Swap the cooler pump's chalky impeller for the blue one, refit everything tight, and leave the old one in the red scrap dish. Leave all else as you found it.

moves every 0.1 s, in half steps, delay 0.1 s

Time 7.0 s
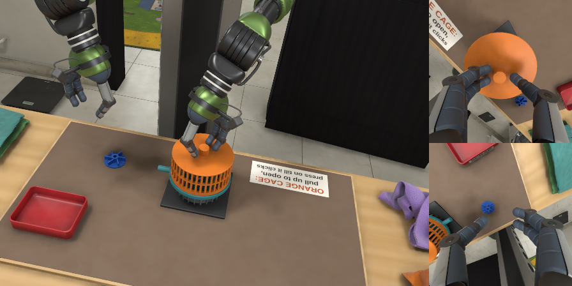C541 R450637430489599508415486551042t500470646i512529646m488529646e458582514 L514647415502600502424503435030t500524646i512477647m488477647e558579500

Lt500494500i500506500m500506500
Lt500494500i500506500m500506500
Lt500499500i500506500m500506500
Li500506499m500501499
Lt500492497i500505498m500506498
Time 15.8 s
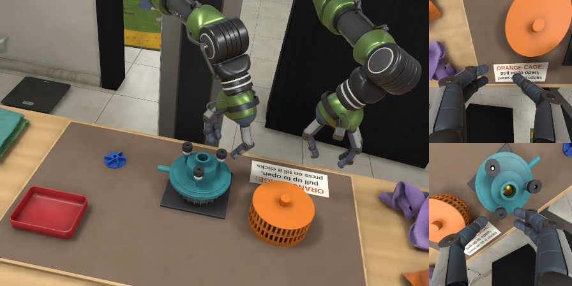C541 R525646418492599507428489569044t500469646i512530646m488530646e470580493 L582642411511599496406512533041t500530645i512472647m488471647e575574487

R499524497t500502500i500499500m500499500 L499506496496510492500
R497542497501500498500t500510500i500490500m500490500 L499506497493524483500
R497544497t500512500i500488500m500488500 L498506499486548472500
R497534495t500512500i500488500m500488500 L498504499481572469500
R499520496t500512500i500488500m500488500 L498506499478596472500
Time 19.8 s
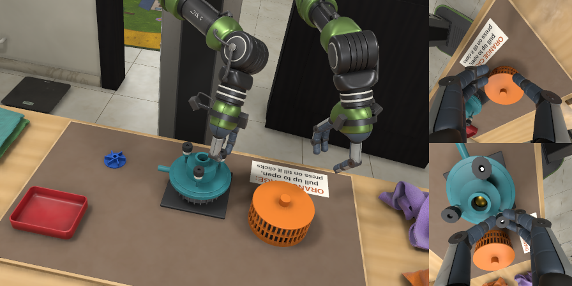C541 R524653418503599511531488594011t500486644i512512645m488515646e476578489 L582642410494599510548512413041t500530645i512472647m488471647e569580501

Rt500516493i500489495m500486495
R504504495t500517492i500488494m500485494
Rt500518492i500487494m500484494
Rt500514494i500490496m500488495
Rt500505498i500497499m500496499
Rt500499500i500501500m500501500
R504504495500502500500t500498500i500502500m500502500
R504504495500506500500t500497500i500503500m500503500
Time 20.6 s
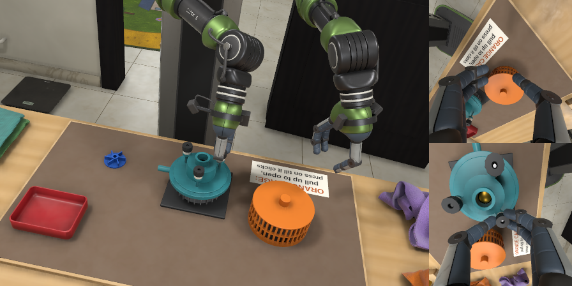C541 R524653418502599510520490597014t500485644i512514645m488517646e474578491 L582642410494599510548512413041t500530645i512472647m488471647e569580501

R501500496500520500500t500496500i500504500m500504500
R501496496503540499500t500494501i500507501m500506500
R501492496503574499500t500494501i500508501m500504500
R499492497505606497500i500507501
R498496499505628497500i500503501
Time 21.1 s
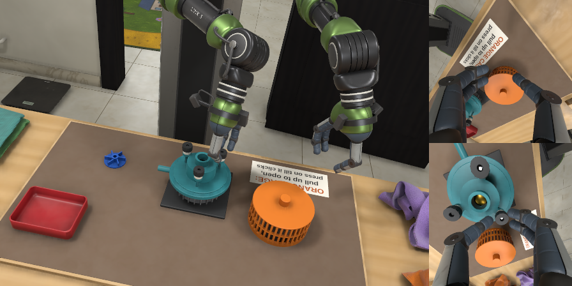C541 R524651418507599510549488586027t500478645i512522646m488523646e476578490 L582642410494599510548512413041t500530645i512472647m488471647e569580501

R497500497506636496500
R497504497504636495500t500499500
R499504497502636492500
R500506500501636490500
R499506502501636490500
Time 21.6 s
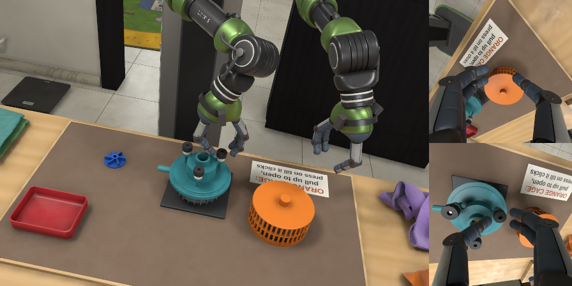C541 R524650419518598499598482501030t500476645i512524647m488523646e481574482 L582642410494599510548512413041t500530645i512472647m488471647e569580501

R500506500500636494500
R503504499499636496500
R503504499501636498500
R503506497504636501500
R503506497508636502500
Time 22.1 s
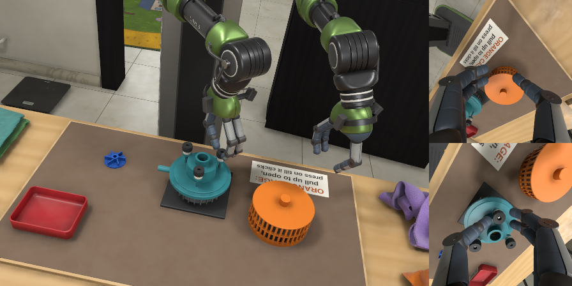C541 R524650419511597480548477415030t500476645i512523647m488523646e480574480 L582642410494599510548512413041t500530645i512472647m488471647e569580501

R506506496510636501500
R504504495511638497500
R502506494510638495500
R502506494508636494500
R502504492506636494500
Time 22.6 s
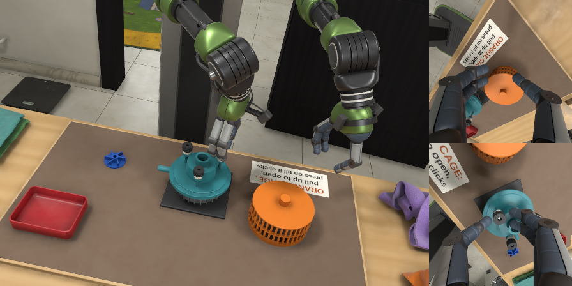C541 R525651419491599486448484416030t500476645i512523647m488523646e478574479 L582642410494599510548512413041t500530645i512472647m488471647e569580501

R502504494506636494500
R500506494504636493500
R500510494502636494500
R500514494499636497500
R502516494499632497500
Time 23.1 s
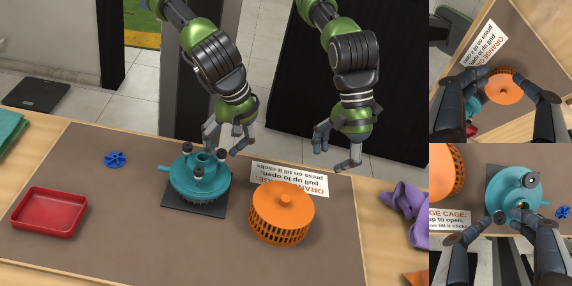C541 R525651419488599501401488505030t500476645i512523647m488523646e472578487 L582642410494599510548512413041t500530645i512472647m488471647e569580501

R502518494499624497500
R501516496499590497500
R502510494498548499500
hold
hold
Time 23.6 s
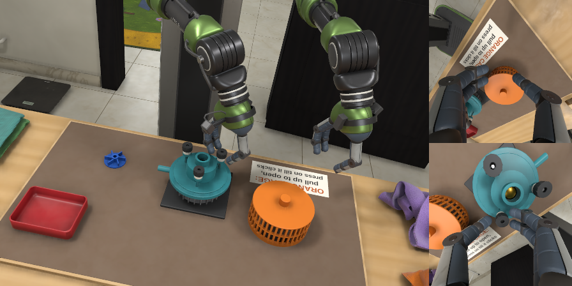C541 R525653418493599507428490569030t500476645i512523647m488523646e471579492 L582642410494599510548512413041t500530645i512472647m488471647e569580501

hold
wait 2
R499506497t500506500i500493500m500494500
Rt500511500i500488500m500489500
R499506497500498500500t500511500i500488500m500489500
Rt500501500i500498500m500499500
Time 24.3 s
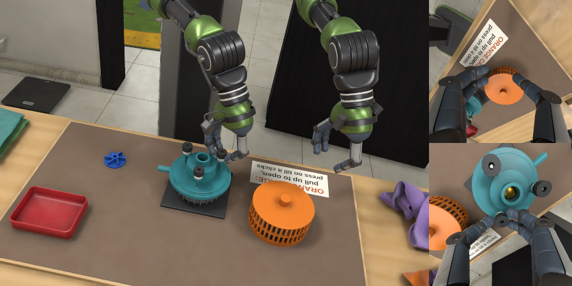C541 R525653418492599507428489569017t500483645i512516647m488517647e470579493 L582642410494599510548512413041t500530645i512472647m488471647e569580501

R501506496500498500500t500502498i500500498m500498498
R501506496500494500500t500504497i500499498m500497498
R501506496500484500500t500503499i500499499m500498499
R501504496500468500500t500503500i500497500m500496500
R501504498500442500500t500504499m500495499
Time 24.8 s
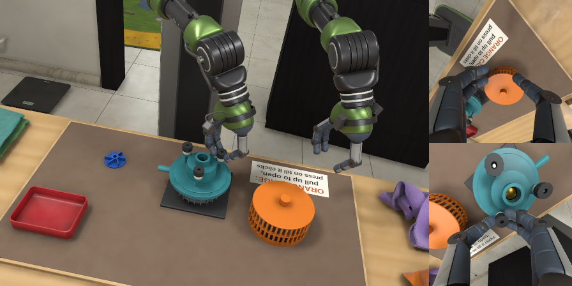C541 R525653418492599507424490564015t500484644i512515646m488517646e470579493 L582642410494599510548512413041t500530645i512472647m488471647e569580501

R501504498500416500500t500505499i500496499
R500506500502390501500t500505498
R501506498502372501500t500507498i500496499m500495499
R500506500503362499500t500508497m500494498
R498506499501360498500t500509497i500496499
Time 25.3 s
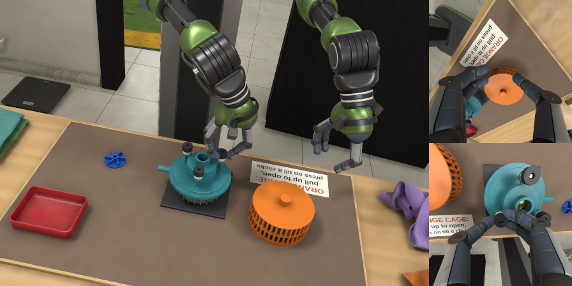C541 R525653419488599499401488494014t500484645i512513646m488516646e472578488 L582642410494599510548512413041t500530645i512472647m488471647e569580501

R498506499501360498500i500495498m500493498
R496506499502358501500m500494498
R497506497501358503500
R497506497501360503500
R496506494501360503500
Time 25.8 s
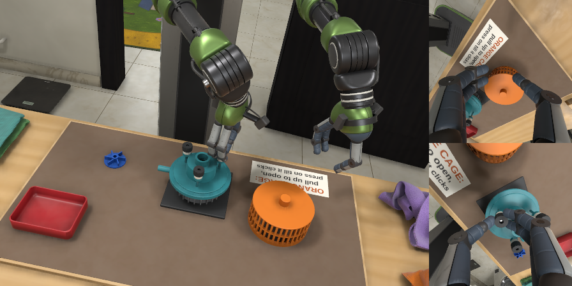C541 R525653419496599489460489409013t500484645i512512646m488515646e478573477 L582642410494599510548512413041t500530645i512472647m488471647e569580501

R496506492501360503500
R496506492501360503500
R496506492499360502500
R497506491499360502500
R497506491499360504500
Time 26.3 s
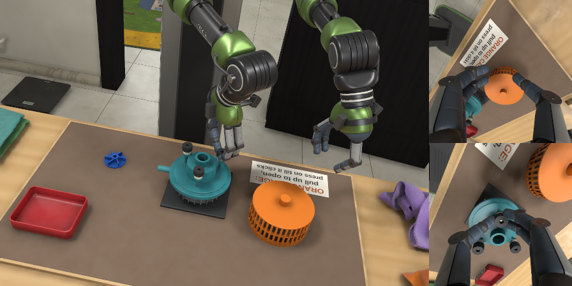C541 R524653420508599492562489422013t500484645i512513646m488515646e484569473 L582642410494599510548512413041t500530645i512472647m488471647e569580501

R497506489499360504500
R497506489497360501500
R499504489497358501500
R499504489497358501500
R501504490497360501500
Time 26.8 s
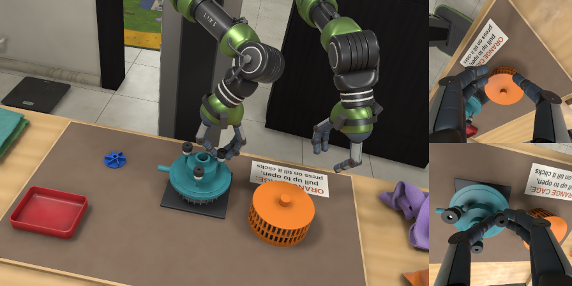C541 R524653419511599502598489519013t500484645i512513646m488515646e484573480 L582642410494599510548512413041t500530645i512472647m488471647e569580501

R501504490498360499500
R502504492498360499500
R502504492498368499500
R502504492497408501500
R502504494t500506498i500495498m500494498
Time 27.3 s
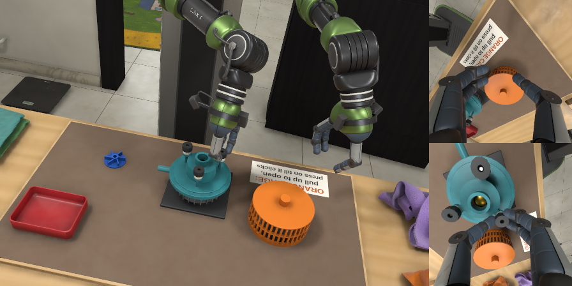C541 R524653419504599511531489594013t500485645i512514646m488516646e476578490 L582642410494599510548512413041t500530645i512472647m488471647e569580501

Rt500504498i500496498m500495498
Rt500505498i500495498m500494498
Rt500506498i500494498m500493498
Rt500505498i500495498m500494498
Rt500502499i500498499m500498499
R501504496500504500500t500499500i500501500m500501500
R499500496503518499500t500498500i500502500m500502500
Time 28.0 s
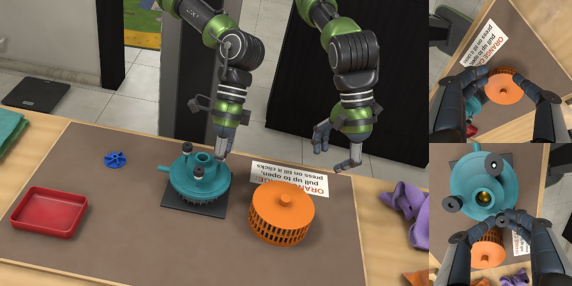C541 R524653418502599510520490597014t500485645i512515646m488517647e474578491 L582642410494599510548512413041t500530645i512472647m488471647e569580501

R499496497503540499500t500496500i500503500m500503500
R499494497504576499500t500495500i500504500m500504500
R499492497504608499500i500504500
R499496497505628497500i500504500
R496502499504634495500t500498500
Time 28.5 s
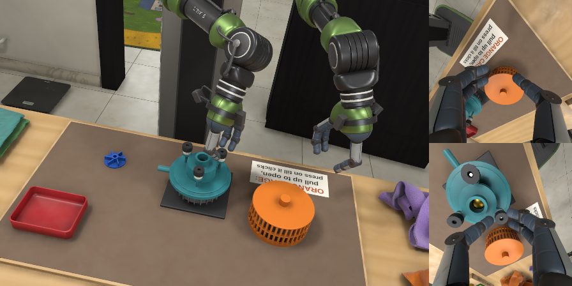C541 R524650419509599509565487575024t500479645i512519646m488521647e477577488 L582642410494599510548512413041t500530645i512472647m488471647e569580501

R498504499504636493500t500498501
R498504499502636492500
R500504500503636490500
R500506500501636492500
R500506500500636494500
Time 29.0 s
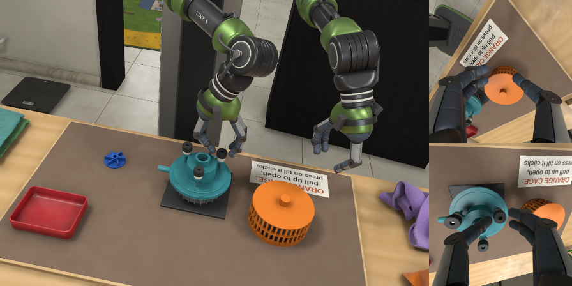C541 R524650419519598495596480480028t500477646i512521646m488522647e481574482 L582642410494599510548512413041t500530645i512472647m488471647e569580501

R502506501499636496500
R503506499501636498500
R503506497502636501500
R504504495506636502500
R506504496508636501500
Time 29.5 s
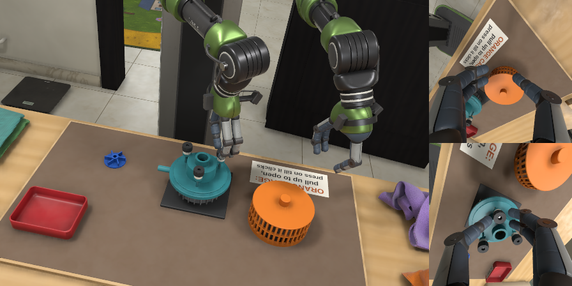C541 R524650419506598479529478407028t500477646i512521646m488522647e480574480 L582642410494599510548512413041t500530645i512472647m488471647e569580501

R504504493511636497500
R502506492512638495500
R502506494511638493500
R502506494506636494500
R501506496504636493500
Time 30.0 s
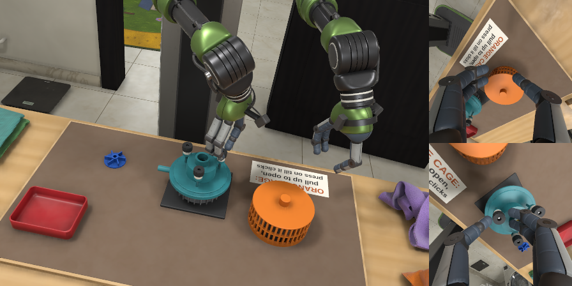C541 R525650419490599490431485429028t500477646i512521646m488522647e477574480 L582642410494599510548512413041t500530645i512472647m488471647e569580501

R500506494502636494500
R500508494502636494500
R500514494501636496500
R500516494499632497500
R502518494499624497500
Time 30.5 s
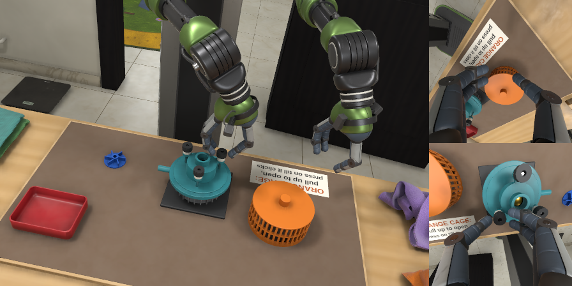C541 R524651419489599504404488526028t500477646i512521646m488522647e471578489 L582642410494599510548512413041t500530645i512472647m488471647e569580501

R504514495497590497500
hold
R501508496500516500500
hold
hold
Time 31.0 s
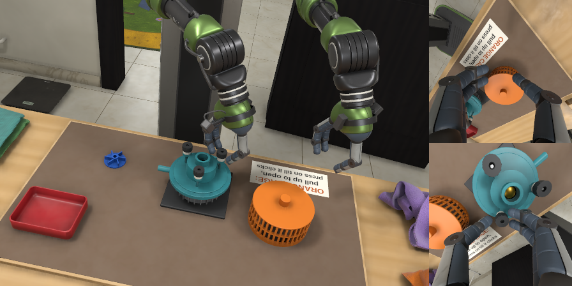C541 R525652418493599507428490569028t500477646i512521646m488522647e470579493 L582642410494599510548512413041t500530645i512472647m488471647e569580501

Rt500503500i500498501m500497500
R500506500499498502500t500511500i500490501m500489500
Rt500503499i500498500m500497499
R499504497500498500500t500507498i500495498m500494498
R499504496500498500500t500509496i500494497m500493497
R499504496500494500500m500492498
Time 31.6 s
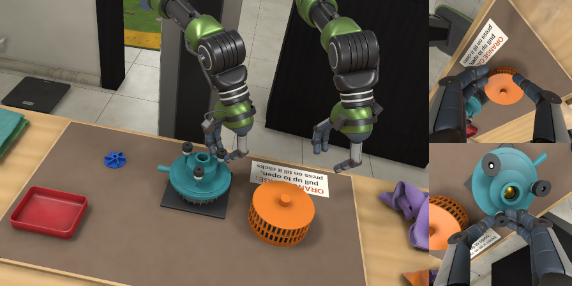C541 R525653419492599507428489568017t500482645i512516646m488517646e470579493 L582642410494599510548512413041t500530645i512472647m488471647e569580501

R501504496500484500500t500509497
R501504498500468500500t500507497i500497499m500494498
R501504498502442501500t500506498i500498499m500495498
R500504500502416501500
R500504500502390501500
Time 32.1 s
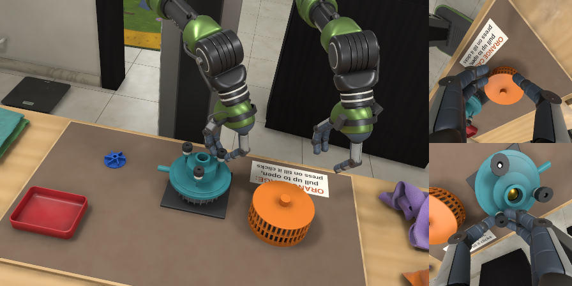C541 R525653419491599505416489554014t500483645i512514646m488515646e470579492 L582642410494599510548512413041t500530645i512472647m488471647e569580501

R500504500500372500500t500508497i500497499
R500506500501362498500t500509497m500495498
R498504499501358498500t500510496i500496499m500494498
R498504499503358499500
R496506499502358501500
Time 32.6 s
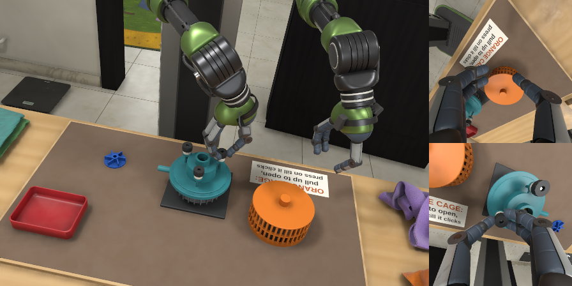C541 R525653419490599495408488463014t500483645i512514645m488515646e474577484 L582642410494599510548512413041t500530645i512472647m488471647e569580501

R497506497502360501500t500509497
R495506496501360503500
R496506494501360503500
R496506494501360503500
R494506492501360503500
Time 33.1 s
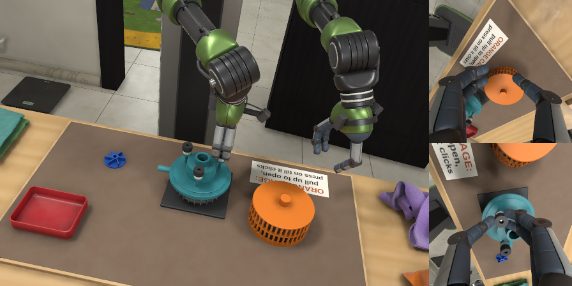C541 R525653420500599488491488401014t500483645i512514645m488515646e481571475 L582642410494599510548512413041t500530645i512472647m488471647e569580501

R494506492501360503500
R497504491499358504500
R497504491499358504500
R497504491497360503500
R497504489497360501500
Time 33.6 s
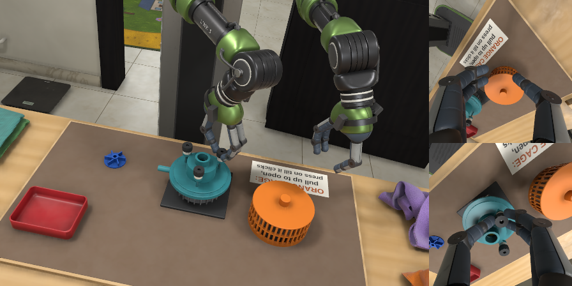C541 R524653420510599494584488446014t500483645i512514646m488515646e485570475 L582642410494599510548512413041t500530645i512472647m488471647e569580501

R499504489497360501500
R501504490499360502500
R501504490497360501500
R503504490497360501500
R502504492497360501500
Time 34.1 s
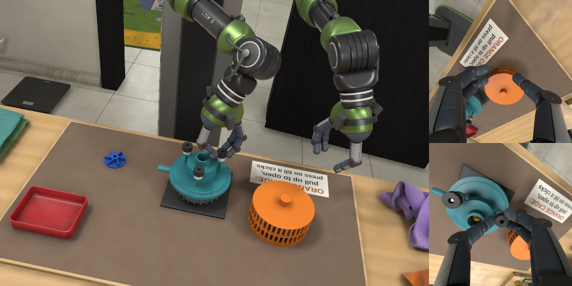C541 R524652419510599506586488549014t500484645i512514646m488515646e481575484 L582642410494599510548512413041t500530645i512472647m488471647e569580501

R502504492497368501500
R502504494498408499500
R502504494498454499500
hold
hold
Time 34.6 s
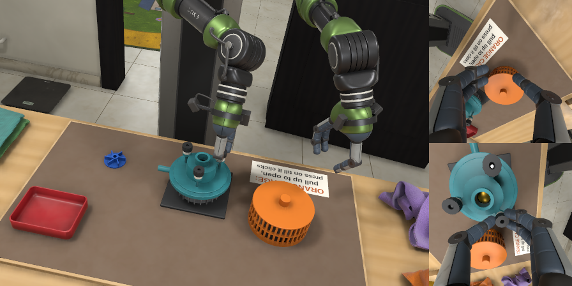C541 R524652418502599511521489597014t500484645i512515646m488516646e475578491 L582642410494599510548512413041t500530645i512472647m488471647e569580501

hold
Rt500506498i500496499m500494498
R501504496500504500500t500502499i500499499m500498499
R499500496502518501500t500499500i500501500m500501500
R499496497503540499500t500498500i500502500m500502500
R499492497503576499500t500497500i500503500m500503500
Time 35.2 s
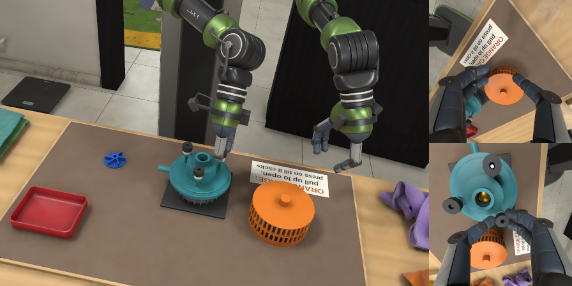C541 R524652418503599510526489596017t500483645i512516646m488518647e475578491 L582642410494599510548512413041t500530645i512472647m488471647e569580501

R499490497503608497500t500496500i500504500m500503500
R499496497505628497500
R496502499506634496500t500497500i500503500m500502500
R498504499506636494500
R498504499505636491500
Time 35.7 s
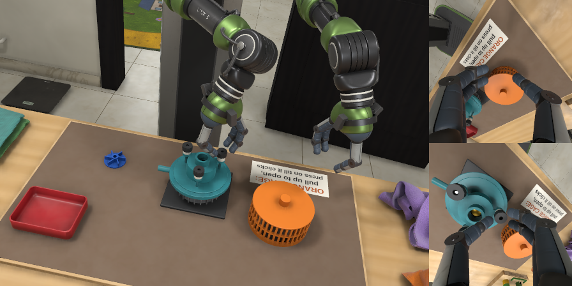C541 R524650419514599506590485542025t500479645i512520646m488521647e479576485 L582642410494599510548512413041t500530645i512472647m488471647e569580501

R500504500501636490500t500499501
R500506500501636492500i500501501
R500506500500636494500
R500506500499636496500
R503504499501636498500
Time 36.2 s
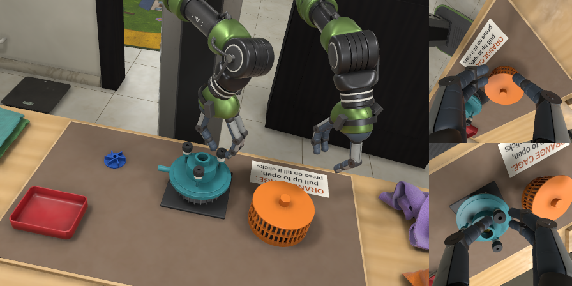C541 R524650419518597487579478443027t500477646i512522647m488521647e480574481 L582642410494599510548512413041t500530645i512472647m488471647e569580501

R503504497504636501500
R506504496506636502500
R506506496510636501500
R504506495511638497500
R502504494512638495500
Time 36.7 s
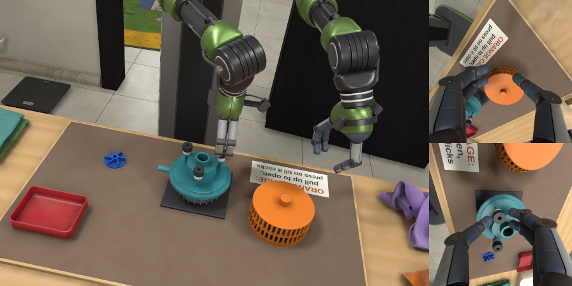C541 R525650419498598481488480403027t500477646i512522647m488521647e479574479 L582642410494599510548512413041t500530645i512472647m488471647e569580501

R502504494508636494500
R502504494506636494500
R502506494504636493500
R502506494504636493500
R500510494502636494500
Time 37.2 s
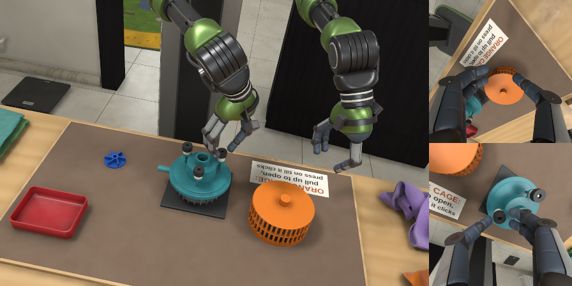C541 R525650419488599495408487463027t500477646i512522647m488521647e474576483 L582642410494599510548512413041t500530645i512472647m488471647e569580501

R500514494501636496500
R500516494499632497500
R502518494499624497500
R502514494498590499500
R504510495498548499500
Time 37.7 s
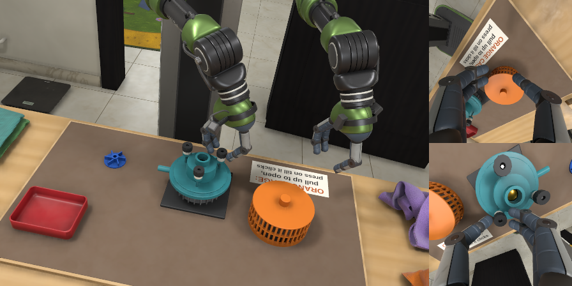C541 R524652419491599507420489559027t500477646i512522647m488521647e470579492 L582642410494599510548512413041t500530645i512472647m488471647e569580501

hold
hold
hold
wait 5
R499504497t500503500i500497500m500498500
Rt500506500i500489500m500490500
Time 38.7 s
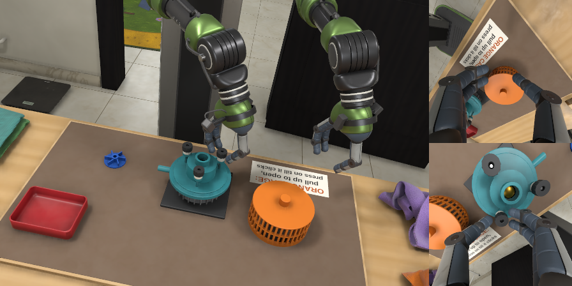C541 R525652419492599507428489569027t500477646i512522647m488521647e470579493 L582642410494599510548512413041t500530645i512472647m488471647e569580501

R498504499500498500500t500506500i500492500m500489500
R501504498t500506500i500494500m500495500
R501504498500498500500t500502499i500498499
R501504496500494500500t500506497i500496498m500497498
R501506496501484498500t500509496i500494497m500494497
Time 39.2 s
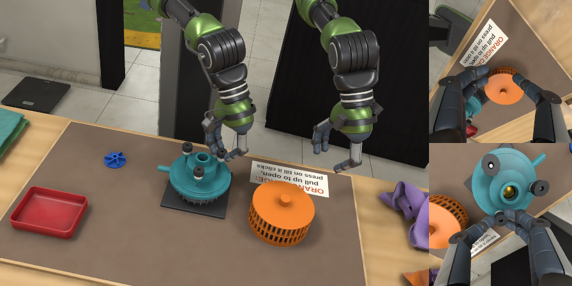C541 R525652419492599507427489568015t500482646i512514647m488515647e470580493 L582642410494599510548512413041t500530645i512472647m488471647e569580501

R501504498501468498500t500508497i500495498
R501504498500442500500m500495498
R500504500500416500500
R500504500500390500500
R500504500502372501500
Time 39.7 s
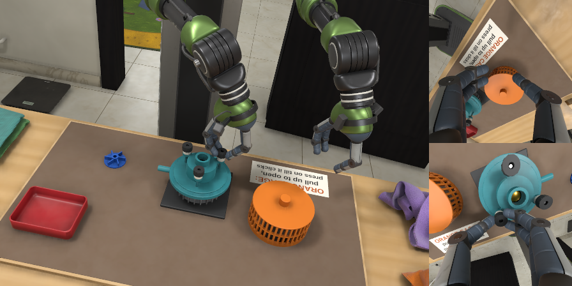C541 R525652419490599503406489534013t500483645i512513646m488513646e470579492 L582642410494599510548512413041t500530645i512472647m488471647e569580501

R500504500500362500500t500509497i500495498
R500504500502360501500t500510496i500494498m500494498
R498504499502360501500
R498504499502360501500
R498506499502358501500
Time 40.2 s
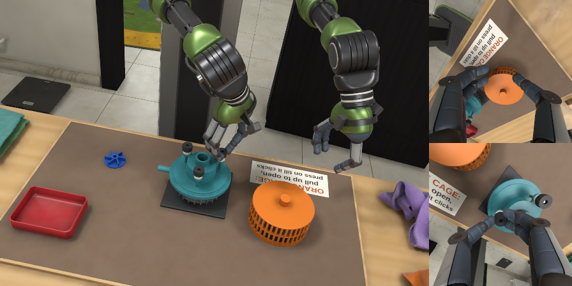C541 R525652419492599492425488435012t500484645i512513646m488513646e475576482 L582642410494599510548512413041t500530645i512472647m488471647e569580501

R497506497502360501500
R497506497502360501500
R497506495502360501500
R497506495502360501500
R497506495501360503500
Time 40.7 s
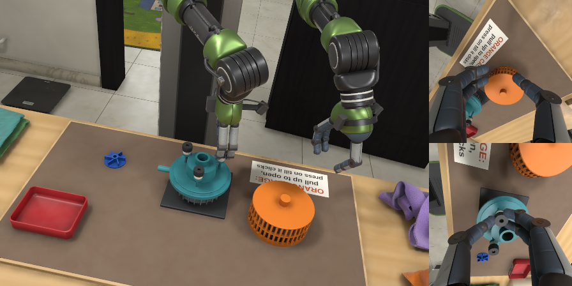C541 R524652420503599489524488404012t500484645i512513646m488513646e482570474 L582642410494599510548512413041t500530645i512472647m488471647e569580501

R498504493499360502500
R498504493499360502500
R498504493499360502500
R498506493499360502500
R500506494499360502500
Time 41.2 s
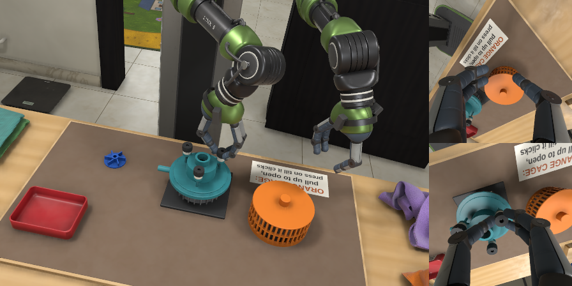C541 R524652419511599497597489477012t500484645i512513646m488514646e485571477 L582642410494599510548512413041t500530645i512472647m488471647e569580501

R500506494499360502500
R500504494499360502500
R502504494499360502500
R501506496500360500500
R501504496498368499500
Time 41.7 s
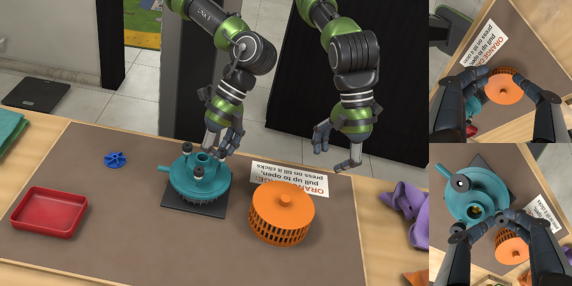C541 R524652419507599509565489575012t500484645i512513646m488514646e479576487 L582642410494599510548512413041t500530645i512472647m488471647e569580501

R501502496498408499500
R499500496
hold
Rt500505498i500495498m500495498
hold
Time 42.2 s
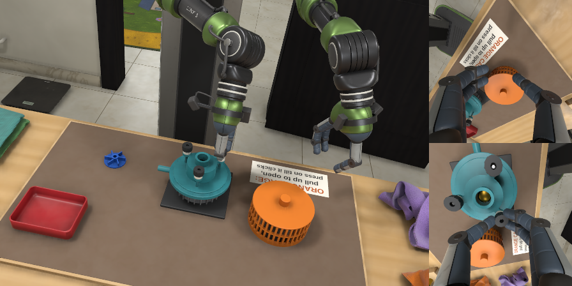C541 R524651419502599510520490597012t500484645i512513646m488514646e474579492 L582642410494599510548512413041t500530645i512472647m488471647e569580501

hold
R501492498 L488506498500502500500t500502500i500498500m500498500
R498480499 L471506499500506500500
R486466504 L442508504500512500500
R467462512500502500500 L415510508500516500500
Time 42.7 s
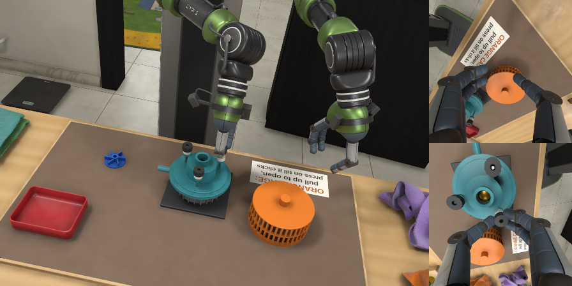C541 R524648419502599510520490597013t500483645i512513646m488514646e474579492 L579642411494599510546512412044t500531645i512470647m488470647e569580502

R430472528500504500500 L388512514500522500500
R395490544500506500500 L369512517500526500500
R371502555500506500500t500507498m500494498 L358510517498528499500
R363510561499506502500t500508498i500494498 L353512518498528499500
R365522561499508502500t500509497m500493497 L353514518500528500500
